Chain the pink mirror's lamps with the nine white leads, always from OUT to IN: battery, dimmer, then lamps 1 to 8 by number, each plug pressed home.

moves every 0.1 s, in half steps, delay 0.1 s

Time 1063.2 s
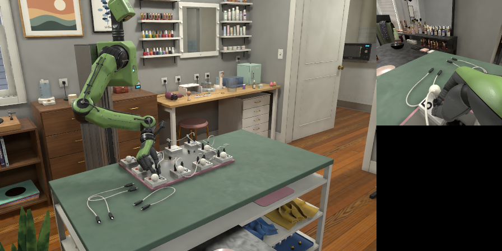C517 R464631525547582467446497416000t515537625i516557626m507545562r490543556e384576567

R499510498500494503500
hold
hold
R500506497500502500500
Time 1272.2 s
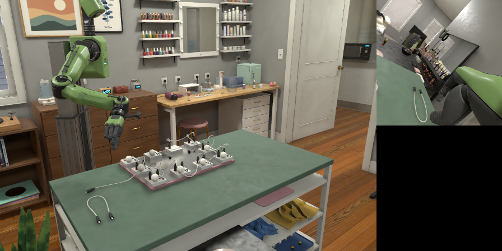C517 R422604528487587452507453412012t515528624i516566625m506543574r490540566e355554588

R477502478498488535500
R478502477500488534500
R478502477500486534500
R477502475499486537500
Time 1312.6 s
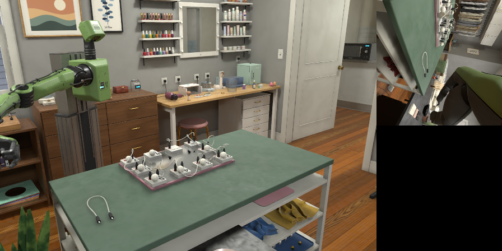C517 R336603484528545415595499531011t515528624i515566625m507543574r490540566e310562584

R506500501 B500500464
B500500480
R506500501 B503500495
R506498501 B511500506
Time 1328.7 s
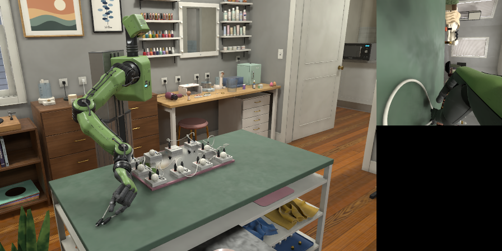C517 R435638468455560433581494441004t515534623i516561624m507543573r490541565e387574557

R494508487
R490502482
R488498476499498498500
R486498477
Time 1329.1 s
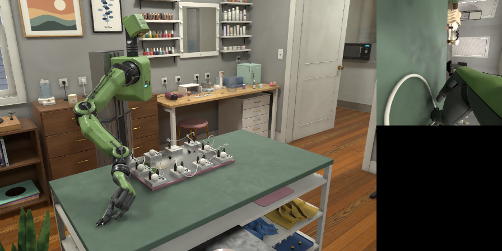C517 R433639465456560433581495441009t515530624i516565625m507543574r490540566e388578558

R489500481
R492498484
R494498487
R498498491
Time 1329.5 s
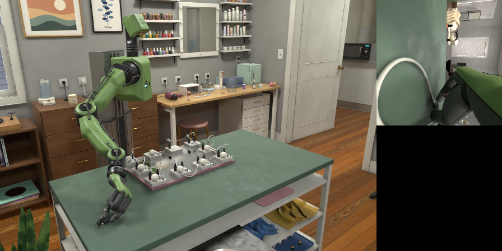C517 R431639461456560433581494442009t515530624i516565625m507543574r490540566e389579558

R499500496500500500500
hold
Rt500499500
hold
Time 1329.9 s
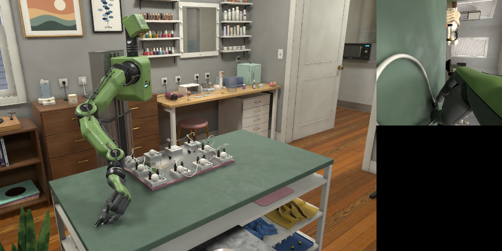C517 R431640460456560433581494442009t515530624i516565625m507543574r490540566e390580558

hold
R500504500
R500510500t500503500i500496500
Rt500504500i500495500
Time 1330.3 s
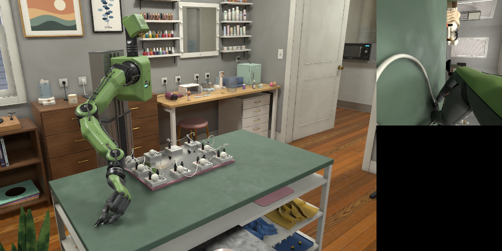C517 R431640460456560433581494442009t514530624i516565625m507543574r490540566e390580558

R500506500t502504500i500495500
R500506500502500499500t503505500i501494500
Rt502505500i501493500
Ri501492499
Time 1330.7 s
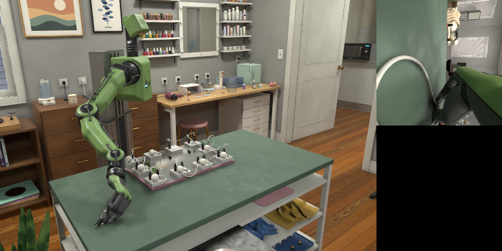C517 R431640460457560433581494442004t513533624i515561626m507543574r490540566e390581558

Rt502505500i501491499
Rt502503499i501492498
Rt503508497i502489496m500500498r500500498
Rt503513496i503484494m500500497r500500497
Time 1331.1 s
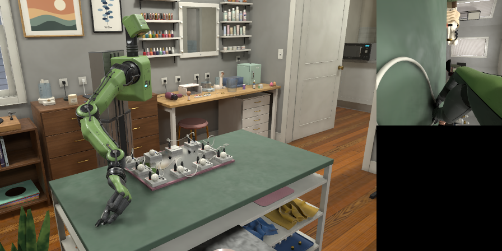C517 R431640460457560433581493442001t513535625i516558627m507543574r490540566e390581558

Rt503513496i503484494m500500497
Ri503483494m500500497r500500497
Rm500500497r500500497
Rm500500497r500500497
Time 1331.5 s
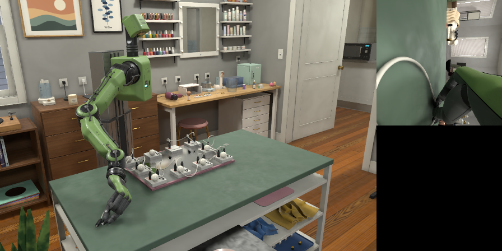C517 R431640460457560433581493442000t514536624i516557626m507544570r490541562e390581558

hold
Rm500500497r500500497
hold
Rm500500497r500501497
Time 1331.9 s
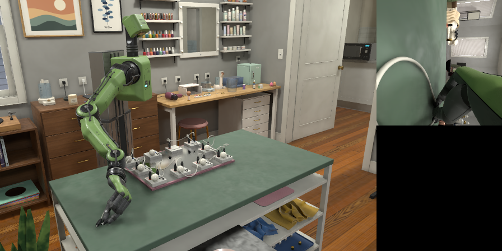C517 R431640460457560433581493442000t514536624i516557626m507544567r490541559e390581558

R497506500
R497498500500500500500m500501497
R497488500498500501500i503484494r499501499
R498476501t501511497i502486495
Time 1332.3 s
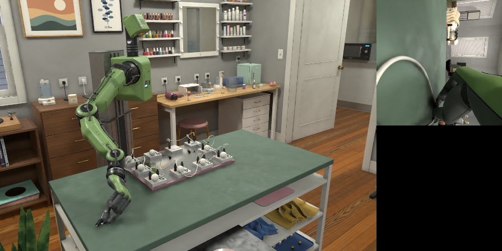C517 R431640460457560433581493442000t514536624i516557626m507544564r490542557e390581558

R500468503496500501500t501507498i501491497r500501499
R501472504t501506498i501492497m500500501r500500501
R501482502t501507498m500500502
R500492500r500500502
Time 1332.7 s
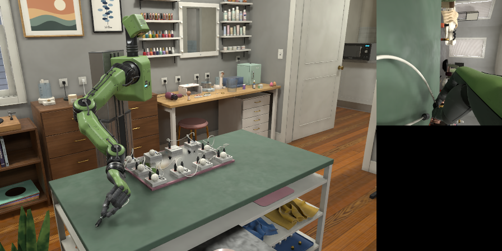C517 R431634460456558431581492442001t514534624i516557626m507545563r490542556e388574556

R500498500500502500500i501493498m500499502
hold
hold
R501498502
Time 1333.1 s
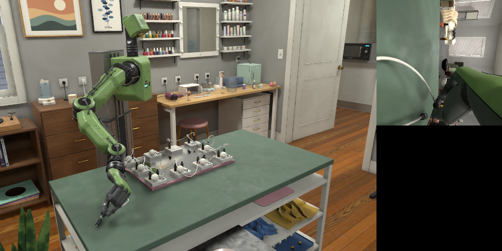C517 R431633460456558431581492442001t514535624i516557626m507544566r490542558e388574556

R501490502e500490500
R500474500e500474500
R500456500e499456498
R500446500e497444497
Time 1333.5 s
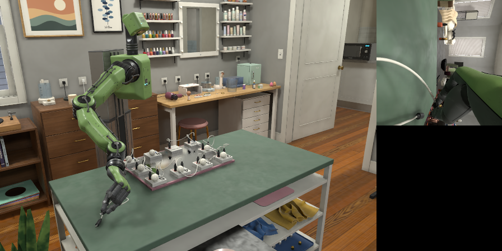C517 R431630460456558431581492442001t514535624i516557626m507544566r490543558e388571556

R501442502e497440497
R500448500e499446498
R500460500e501462502
R498478501
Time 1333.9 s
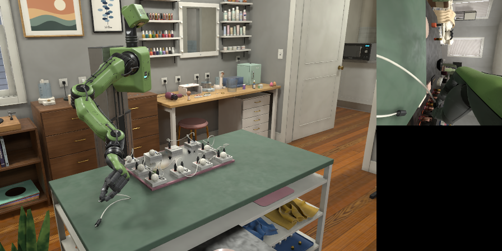C517 R431619460456558431581492442001t514535624i516557626m507544566r490543558e388560556

R500492500
hold
hold
hold
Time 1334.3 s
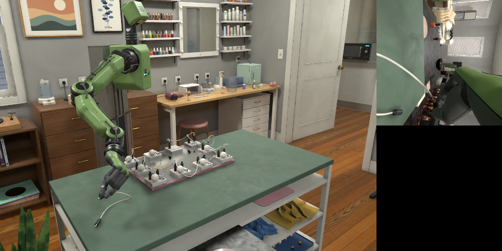C517 R431617460456558431581492442001t514535624i516557626m507544566r490543558e388557556

hold
R501494502498502501500
R500490500498504504500
R499482498495506507500
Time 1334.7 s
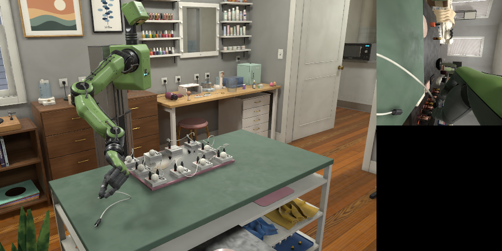C517 R431617460455557431580492441001t514535624i516557626m507544566r490543558e388557556

R497474500494510508500
R497462503492514509500
R495454504490516510500
R493442504487518513500
